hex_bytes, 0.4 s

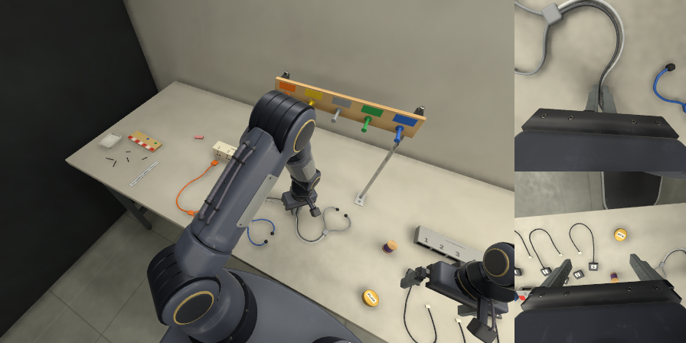R 403 584 92, 0 100 0, -89 0 46, 110. L 141 757 402, -1 100 0, -95 -1 -30, 6. Base. Camera 770, 0 79 61, 100 0 0

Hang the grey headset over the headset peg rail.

80080080080080080000080080379581E7EE7C7F1F800800800
